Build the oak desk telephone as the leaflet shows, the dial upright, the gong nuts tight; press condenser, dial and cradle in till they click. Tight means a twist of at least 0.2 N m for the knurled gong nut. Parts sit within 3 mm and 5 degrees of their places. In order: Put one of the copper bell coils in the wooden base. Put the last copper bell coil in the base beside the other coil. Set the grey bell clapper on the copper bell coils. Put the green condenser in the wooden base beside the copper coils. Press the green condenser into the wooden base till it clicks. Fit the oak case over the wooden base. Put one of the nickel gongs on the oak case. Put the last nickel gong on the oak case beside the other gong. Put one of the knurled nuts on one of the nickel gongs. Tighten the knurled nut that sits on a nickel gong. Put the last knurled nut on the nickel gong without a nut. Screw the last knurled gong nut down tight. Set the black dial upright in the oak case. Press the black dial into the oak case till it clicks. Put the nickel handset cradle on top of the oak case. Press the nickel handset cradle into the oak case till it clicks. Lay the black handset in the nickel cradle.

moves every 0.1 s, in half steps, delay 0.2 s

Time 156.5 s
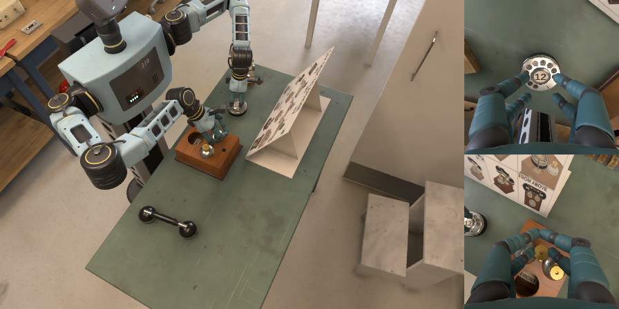C558 R476736420549587501503500400000t519490628i519506627m481517631r481482631e412677354 L491756472488599500495500400035t518525631i519475631m481475631r481525631e490690547

R485514521t500506498i500492497m500484494r500516494
Rt500513495i500482492m500477490r500523490
Rt500510496
Ri500491495m500478490
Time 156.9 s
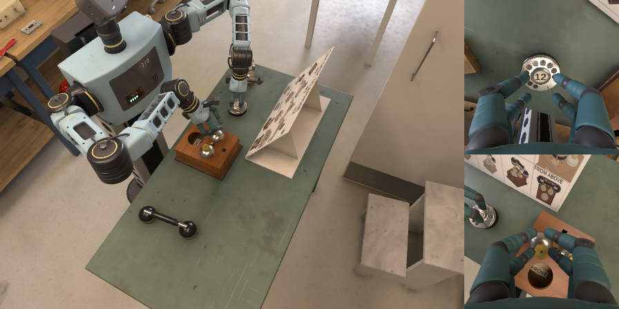C558 R474737426548588502504500400004t519488629i519509628m481517631r481482631e414677356 L491756472488599500495500400035t518525631i519475631m481475631r481525631e490690547

Rt500499501i500501501m500486495r500514495
Rt500492503i500511504m500497499r500504499
Rt500491503i500512504r500503499
Rt500496501i500506502m500493498r500507498
Rt500506497i500492496m500484493r500516493
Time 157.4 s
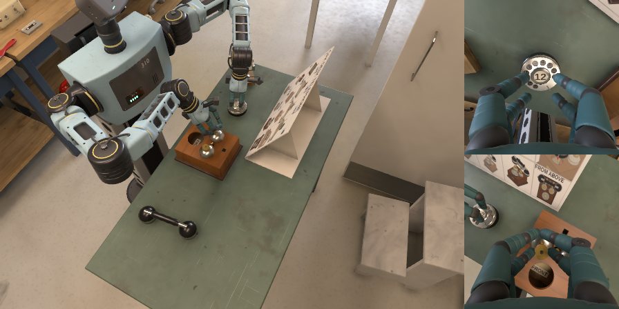C558 R473738426548588502504500400000t519490629i519506627m481517631r481482631e414677356 L491756472488599500495500400035t518525631i519475631m481475631r481525631e490690547

Rt500513494i500482491m500477489r500523489
Ri500485493r500523490
Rt500505498m500478490
Rt500499501i500501501m500486495r500514495
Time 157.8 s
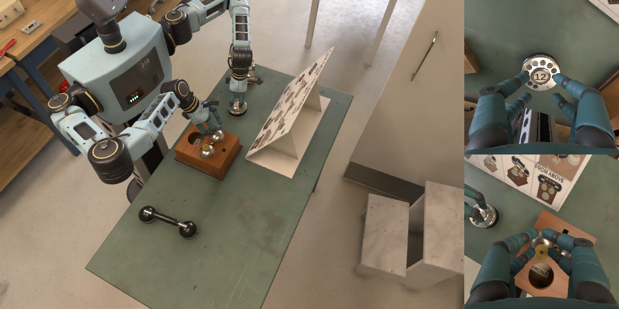C558 R473738426548588502504500400000t519491627i519505626m481517630r481482630e414677356 L491756472488599500495500400035t518525631i519475631m481475631r481525631e490690547

Rt500492503i500511504m500497499r500504499
R499500498t500492503i500512504r500503499
Rt500496501i500506502m500493498r500507498
Rt500506498i500492497m500484494r500516494
Rt500512495i500483492m500477490r500523490
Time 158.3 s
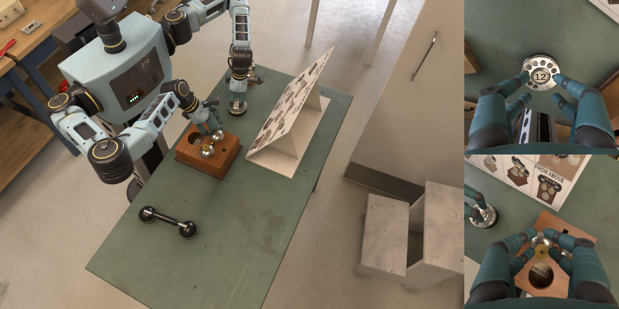C558 R473738426548588502504500400011t519485630i519512629m481518631r481481631e414677356 L491756472488599500495500400035t518525631i519475631m481475631r481525631e490690547

hold
Rt500505498i500491496
Rt500499501i500501501m500486495r500514495
R500500500t500492503i500511504m500496499r500504499
R506500500t500492503i500512504m500497499r500503499
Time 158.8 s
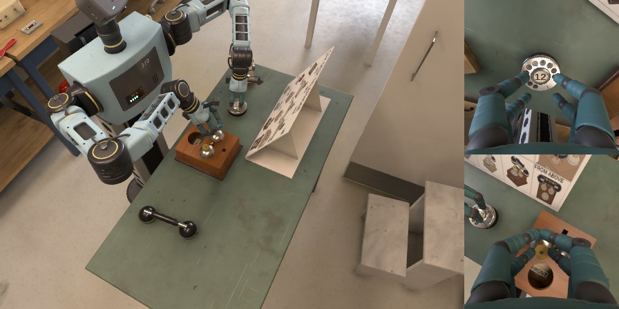C558 R474738425548588502504500400000t519492627i519504625m481517630r481482631e414677356 L491756472488599500495500400035t518525631i519475631m481475631r481525631e490690547

R513502500t500496501i500506502m500493498r500507498
R515504500t500506498i500492497m500484494r500516494
R510508501t500512495i500482492m500477489r500523489
R504512499i500484493
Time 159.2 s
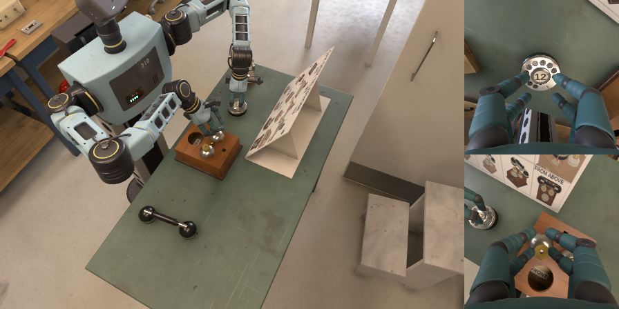C558 R475738426548588502504500400011t519485629i519513629m481518631r481482631e415678356 L491756472488599500495500400035t518525631i519475631m481475631r481525631e490690547

R500514500t500505498i500491496m500478490r500522490
R498516499t500499501i500501501m500486495r500514495
R498512499t500492503i500511504m500497499r500503499
R498508499t500492503i500512504
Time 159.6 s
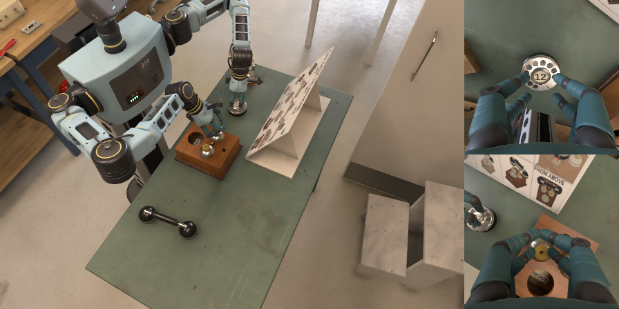C558 R476740426548588502504500400000t519492627i519504626m481517630r481483630e416679357 L491756472488599500495500400035t518525631i519475631m481475631r481525631e490690547

Rt500496501i500506502m500493498r500507498
Rt500506498i500492497m500484494r500517494
Rt500512495i500482492m500477490r500523490
Rr500523490
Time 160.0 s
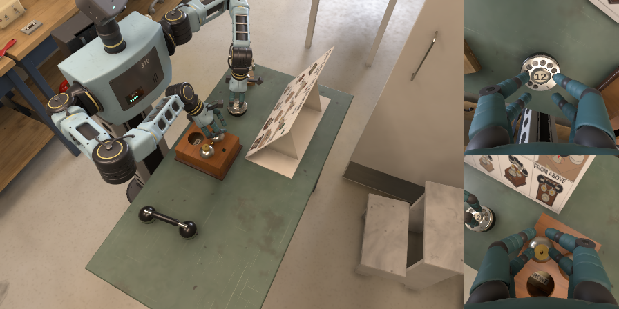C558 R476741426548588502504500400009t519486629i519511629m481517631r481482631e416679357 L491756472488599500495500400035t518525631i519475631m481475631r481525631e490690547

Ri500491495m500478490
Rt500499501i500501501m500487495r500514495
Rt500492503i500511504m500497499r500504499
Rt500491503i500512504m500498499r500503499
hold
Rt500495501i500507502m500500499r500501500
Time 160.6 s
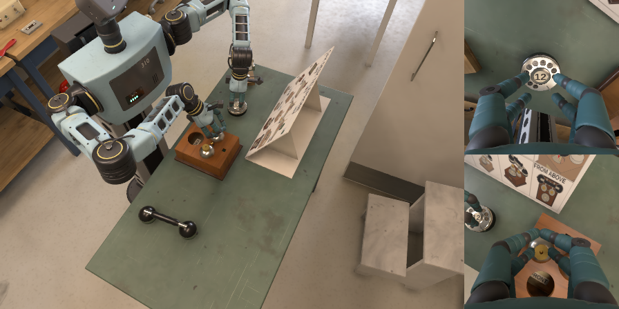C558 R477741426548588502504500400000t519490628i519506627m481517631r481482631e416680357 L491756472488599500495500400035t518525631i519475631m481475631r481525631e490690547

Rt500493500i500509501m500505500r500496500
Rt500491500i500511501m500508500r500493500
R496496499t500493501m500508501r500493500
R496484499500498500500
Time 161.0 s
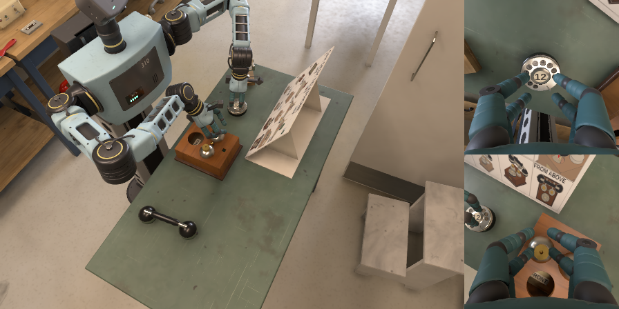C558 R476741426548588502504500400024t519479630i519519630m481520630r481479631e416680357 L491756472488599500495500400035t518525631i519475631m481475631r481525631e490690547

R496470499499492502500i500503500
R499462498498472506500m500501500
R499464496498450512500
R500476494497428516500
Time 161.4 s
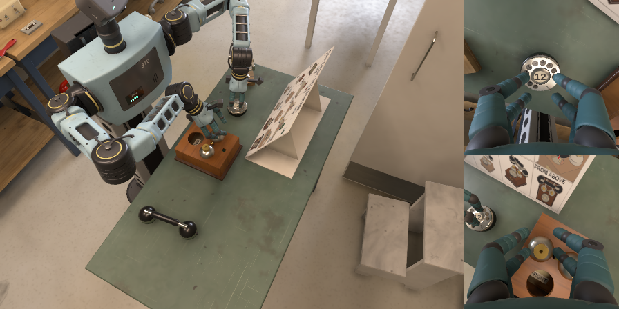C558 R476739425547588503506500400036t519474631i519526631m481527631r481474631e415678356 L491756472488599500495500400035t518525631i519475631m481475631r481525631e490690547

R500484492495418517500
R498492491493412517500
R500494492489410516500
R500496494487408515500
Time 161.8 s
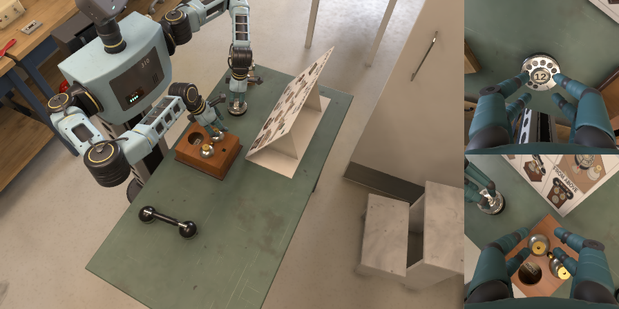C558 R476736425538591515537500407037t519474631i519527631m481527631r481473631e412678354 L491756472488599500495500400035t518525631i519475631m481475631r481525631e490690547

R499498496485408514500
R499496496484408512500
R497498495483408509500
R497496495481410507500
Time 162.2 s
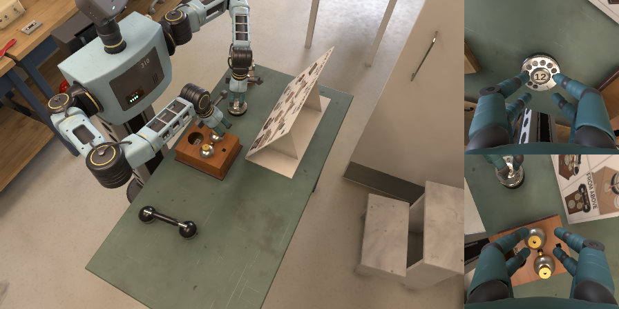C558 R476735424520595523576500435037t519474631i519527631m481527631r481473631e414680355 L491756472488599500495500400035t518525631i519475631m481475631r481525631e489690547

R497496495480410504500
R497496497480410502500
R497498497479408500500
R497498497480410498500
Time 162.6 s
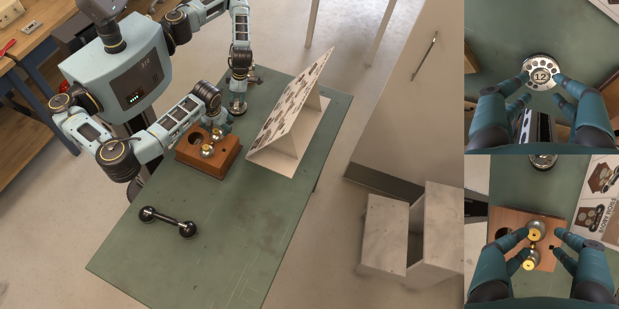C558 R476735423505598519598500479037t519474631i519527631m481527631r481473631e418681359 L491756472488599500495500400035t518525631i519475631m481475631r481525631e490690547

R497498495478412496500
R497504495481420494500
R497514497485428493500
R497530497489446495500
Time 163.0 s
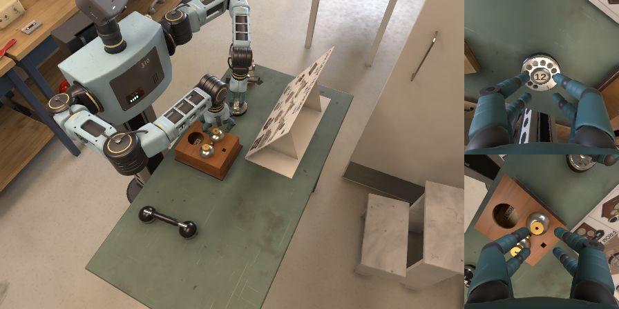C558 R476735422498600507594500534037t519474631i519527631m481527631r481473631e423680365 L491756472488599500495500400035t518525631i519475631m481475631r481525631e490690547

R496542499493462496500
R496546499
R496542499499490498500
R496528499
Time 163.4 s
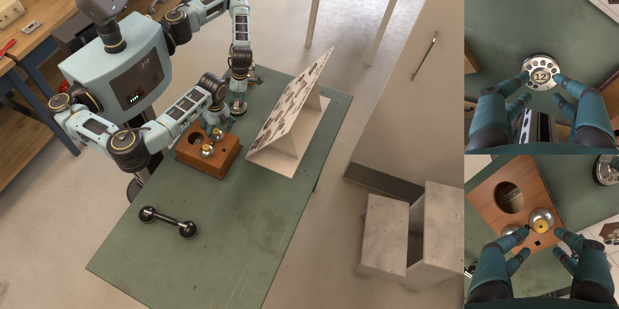C558 R476739422499600501580500560037t519474631i519527631m481527631r481473631e424682366 L491756472488599500495500400035t518525631i519475631m481475631r481525631e490690547

R496516501
hold
hold
hold
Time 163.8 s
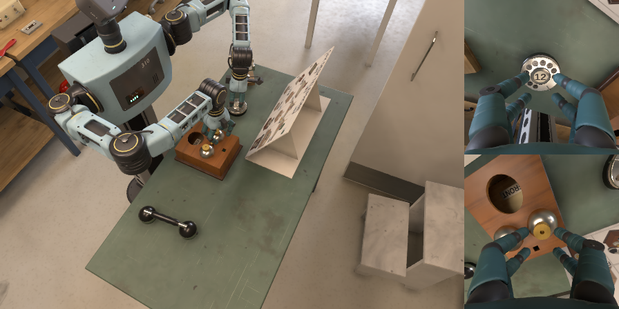C558 R476744422500600500578500562037t519474631i519527631m481527631r481473631e424683366 L491756472488599500495500400035t518525631i519475631m481475631r481525631e490690547

Rt500507499i500495500m500494500r500506500
R498498501498502499500t500512499i500489500m500488500r500512500
R498498501498506499500t500511500i500489500m500488500r500512500
R496498501498514499500t500503499i500496499m500496499r500504499
R494498498500534500500t500506497i500491496m500492496r500508496
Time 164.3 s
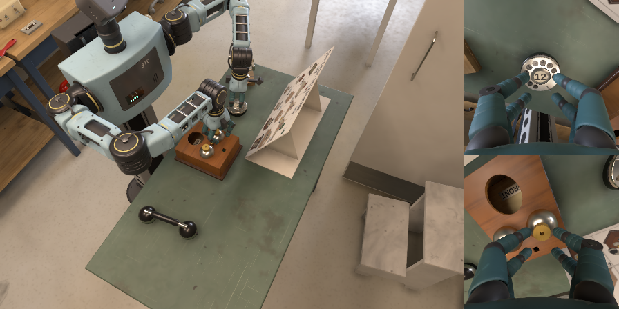C558 R476744422500600500579500562027t519479631i519523631m481522631r481478631e424683366 L491756472488599500495500400035t518525631i519475631m481475631r481525631e490690547

R489500497500556500500t500512494i500482492m500484492r500515492e497490497
R483498495500592500500t500515494i500479491m500481491r500518491
R478498498500624500500t500516494i500478491m500485493r500515493
R473498500500646500500t500516494m500491496r500510496
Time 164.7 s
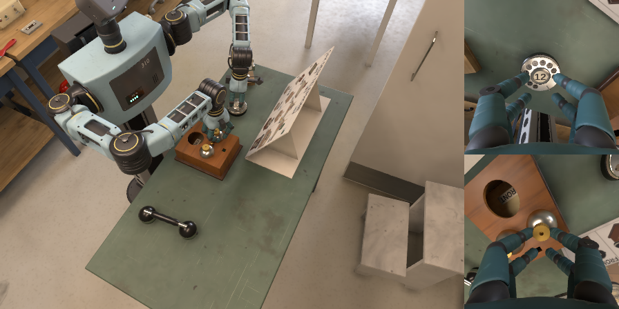C558 R475744421500600499589500545019t519482630i519518630m481507626r481492626e423682365 L491756472488599500495500400035t518525631i519475631m481475631r481525631e490690547

R472498504500656500500
R474498509500660500500
R477498514500660500500
R480498519501662498500
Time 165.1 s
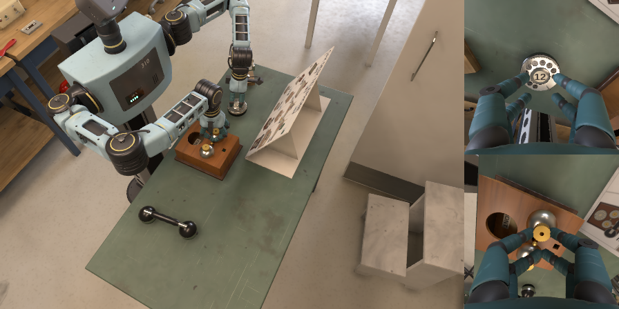C558 R472744421500600499596500470019t518483630i519518630m481506626r481494626e422680364 L491756472488599500495500400035t518525631i519475631m481475631r481525631e489690547

R483498522501662498500e503482509
R489498524500662500500
R494498525500662500500
R499498525500662500500
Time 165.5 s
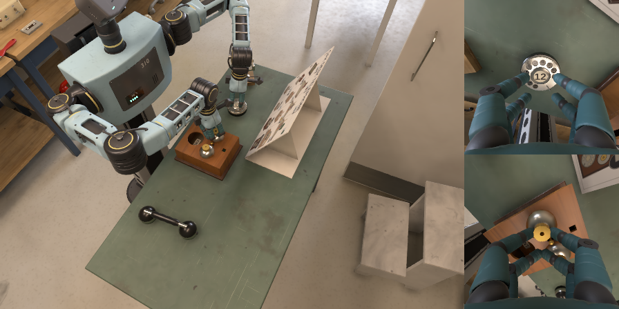C558 R469744424500600500548500412019t518483630i519518630m481506626r481494626e422679364 L491756472488599500495500400035t518525631i519475631m481475631r481525631e489690547

R505498525501660498500
R510498522501660498500
R513498519501660498500
R517498513500662500500
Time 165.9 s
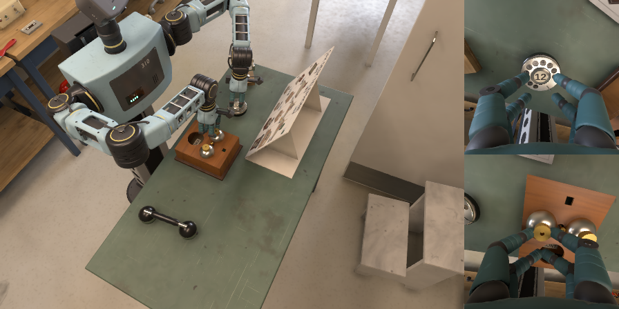C558 R469744428499600500463499407019t518484630i519518630m481506626r481494626e424676367 L491756472488599500495500400035t518525631i519475631m481475631r481525631e489690547

R520498510500662500500
R522498504500662500500e508482521
R521498500501660498500i500477490e506478521
R521498494501660498500
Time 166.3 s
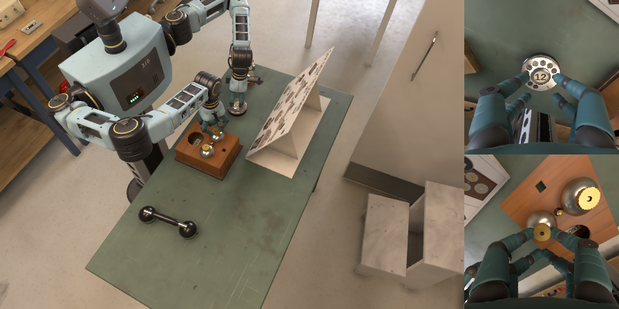C558 R472744430499600500402499479019t519484630i519518630m481506626r481494626e426674372 L491756472488599500495500400035t518525631i519475631m481475631r481525631e490690547

R518498489501660498500
R515498484500662500500
R512498481500662500500
R506498479500662500500
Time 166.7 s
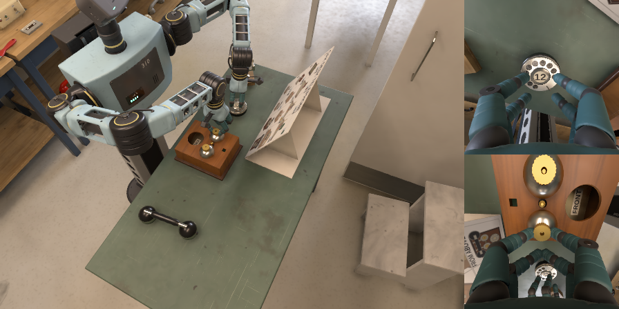C558 R476744429500600501421500562019t519483630i519518630m481506626r481494626e426670374 L491756472488599500495500400035t518525631i519475631m481475631r481525631e490690547

R502498478498658499500
R498498479498642499500
R494498484500618500500
R495498490500578500500
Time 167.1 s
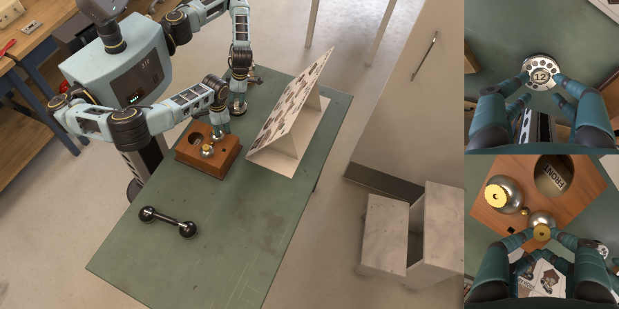C558 R478744426500600500486500599019t519483630i519518630m481506626r481494626e425668374 L491756472488599500495500400035t518525631i519475631m481475631r481525631e489690547

R495498494500542500500
hold
hold
hold
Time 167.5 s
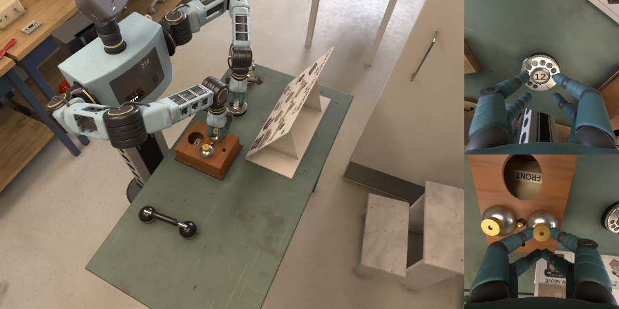C558 R477744424500600500538500592019t519483630i519518630m481506626r481494626e424665374 L491756472488599500495500400035t518525631i519475631m481475631r481525631e489690547

hold
R498498501500494500500t500508498i500488496m500495498r500505498
R499498504500484500500t500499500i500499500m500499500r500499500
R500498508500460500500t500498500i500502500m500502500r500498500
R500498513500432500500t500496500i500504500m500504500r500496500
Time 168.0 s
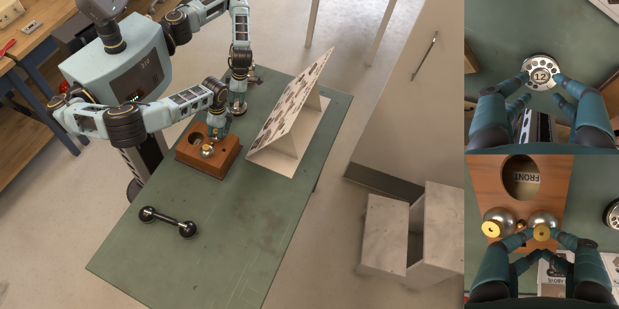C558 R477744424500600500539500592019t519483630i519518630m481506626r481494626e424665374 L491756472488599500495500400035t518525631i519475631m481475631r481525631e489690547

R499500516500398500500t500495500i500507500m500510502r500491502
R496500520500370500500t500494500i500505500m500512503r500488503
R491500522500352500500t500497500m500512503r500488503
R487498521500344500500m500509502r500491502
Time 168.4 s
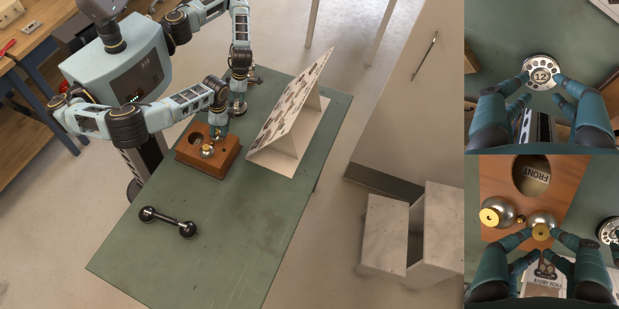C558 R478744425500600500510500600027t519478631i519522631m481510627r481490627e425667374 L491756472488599500495500400035t518525631i519475631m481475631r481525631e490690547

R482498520500342500500t500501500m500506502r500494502
R478498516500342500500
R476500511500342500500m500502501r500498501
R472500508502342501500
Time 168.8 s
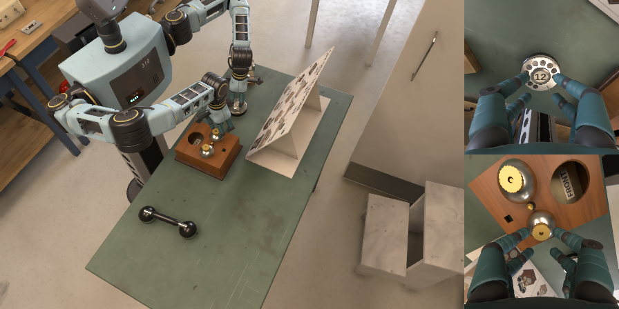C558 R476744429500600500426500567033t519475631i519524631m481523630r481478630e426671374 L491756472488599500495500400035t518525631i519475631m481475631r481525631e490690547

R472500502502340501500m500501500r500499500
R472498496502340501500
R474500490500340500500e491510481
R477500487500342500500
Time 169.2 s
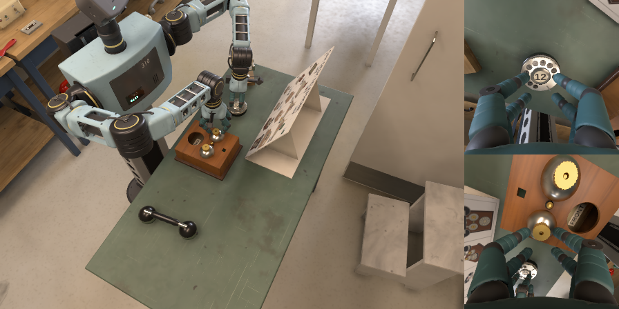C558 R473744430500600500401500487033t519476631i519525631m481524631r481476631e426674371 L491756472488599500495500400035t518525631i519475631m481475631r481525631e490690547

R480500482500342500500
R483498480500340500500
R489498476500340500500
R493498475500340500500
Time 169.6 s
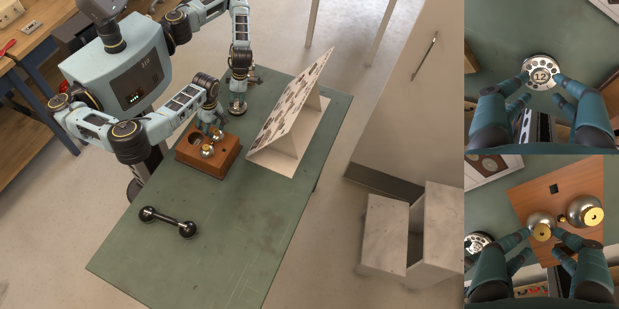C558 R469744428499600500445500416033t519476631i519525631m481524631r481476631e424676368 L491756472488599500495500400035t518525631i519475631m481475631r481525631e490690547

R499500475500340500500
R505500476500340500500
R511500478500340500500
R514500481500342500500
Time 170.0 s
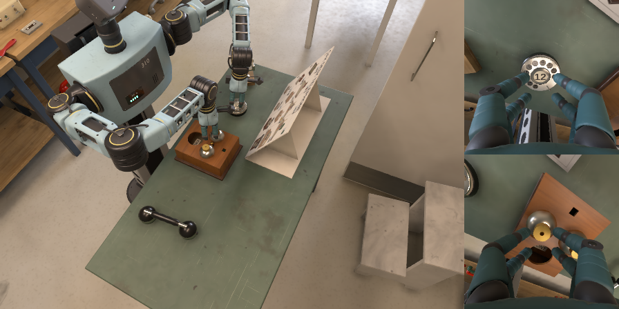C558 R469744425500600500518500402033t519476631i519525631m481524631r481476631e423678365 L491756472488599500495500400035t518525631i519475631m481475631r481525631e490690547

R517498484500342500500
R520498489500340500500
R522498496500340500500
R521500500500344500500
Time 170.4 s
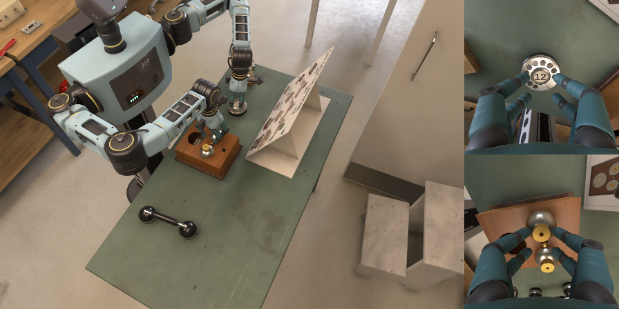C558 R471744422500600499587500450033t519476631i519525631m481524631r481476631e422681364 L491756472488599500495500400035t518525631i519475631m481475631r481525631e490690547

R518500503500360500500
R513500506500384500500
R509498505500422500500
hold
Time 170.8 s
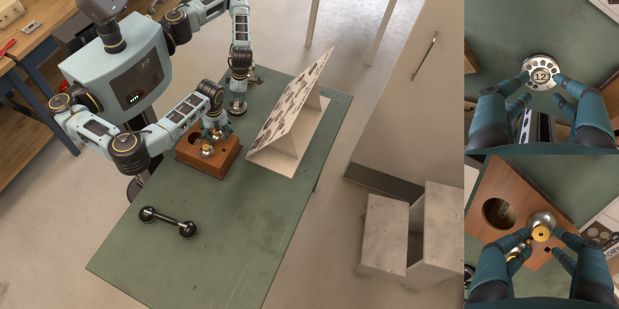C558 R475744421500600500595500532033t519476631i519525631m481524631r481476631e423683365 L491756472488599500495500400035t518525631i519475631m481475631r481525631e490690547

hold
hold
hold
hold
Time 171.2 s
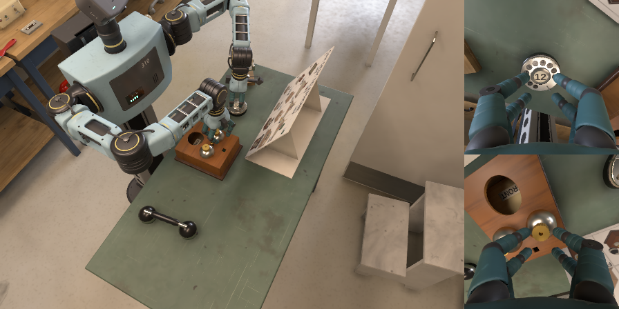C558 R476744422500600500579500562033t519476631i519525631m481524631r481476631e424683366 L491756472488599500495500400035t518525631i519475631m481475631r481525631e490690547

R496500499501500498500t500510500i500490500m500490500r500510500
Rt500503499i500495499m500494499r500506499
R496500499502506499500t500503500i500497500m500496500r500503500
R496498499502514501500t500499500i500496500m500495500r500504500
R492498498500532500500t500499501i500501501
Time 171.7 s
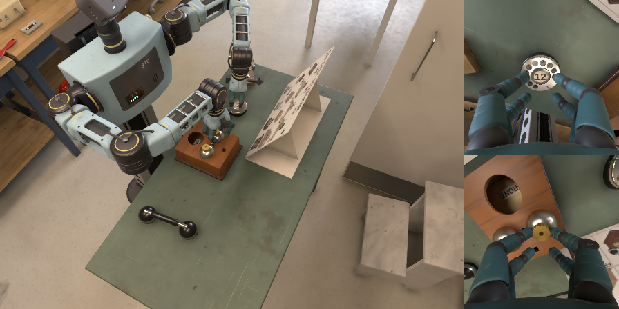C558 R476744422500600500579500562023t519480631i519519630m481519631r481482631e424683366 L491756472488599500495500400035t518525631i519475631m481475631r481525631e490690547

R489498495500556500500e497490497
R483500495500592500500t500505499i500494498m500495498r500505498
R476500495500624500500t500513496i500483494m500486494r500514494
R473500498500646500500t500518493i500475489m500478489r500522489
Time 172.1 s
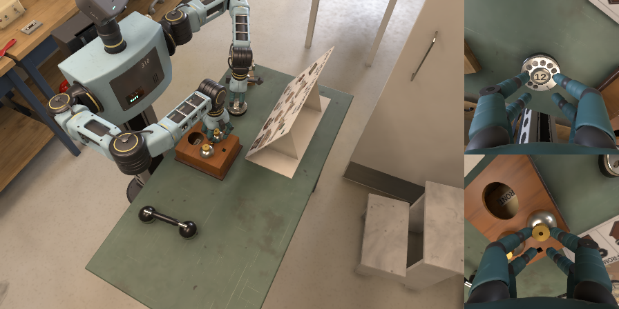C558 R475744422500600500589500545024t519479631i519520631m481515631r481485631e424683365 L491756472488599500495500400035t518525631i519475631m481475631r481525631e490690547

R472498502500656500500r500518491
R474498509500660500500i500475489m500487493
R475498513500660500500r500513494
R478498518500660500500
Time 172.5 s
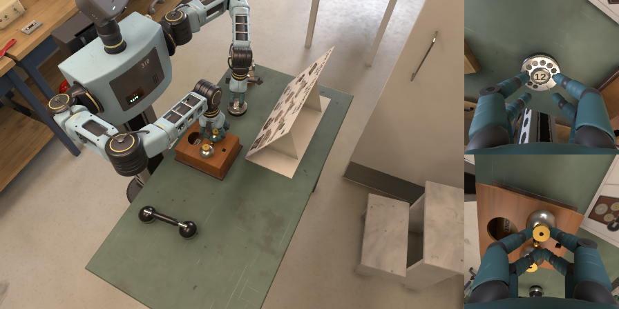C558 R471744421500600500592500460018t519482630i519517631m481505627r481494627e422681364 L491756472488599500495500400035t518525631i519475631m481475631r481525631e489690547

R483498522500662500500e507482512
R489498524500662500500
R493498525500662500500
R499498525500662500500
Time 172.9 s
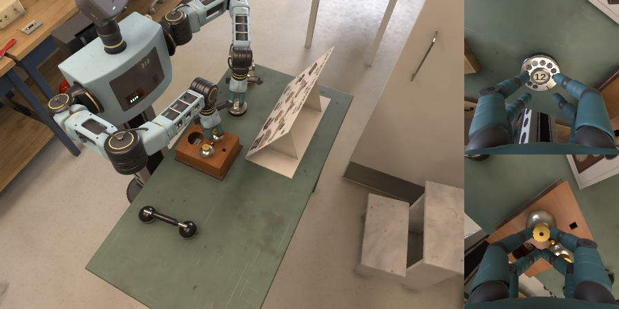C558 R469744424500600499539499408018t518483630i519517631m481505627r481494627e422679364 L491756472488599500495500400035t518525631i519475631m481475631r481525631e489690547

R505498525500660500500
R510498524500660500500
R513500521501660498500
R518500516501662498500
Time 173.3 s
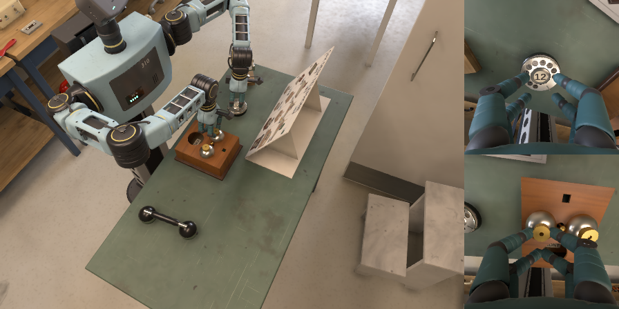C558 R469744428499600499454499411018t518483630i519517631m481505627r481494627e424677367 L491756472488599500495500400035t518525631i519475631m481475631r481525631e490690547

R522498511501662498500
R524498505500662500500e510482524
R523498501500660500500
R523500494500660500500
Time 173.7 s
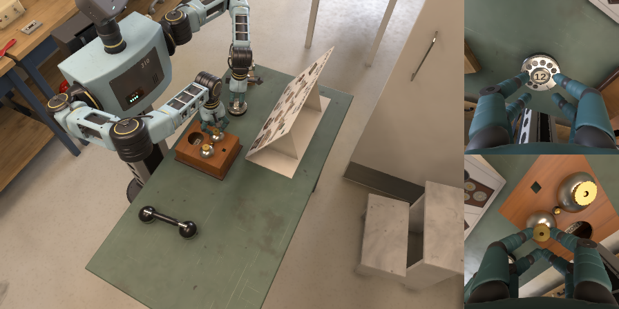C558 R472745430499600500402499479018t519483630i519517631m481505627r481494627e426675371 L491756472488599500495500400035t518525631i519475631m481475631r481525631e490690547

R520498489498660499500
R517498484498660499500
R514498481498662499500
R509498478501662498500
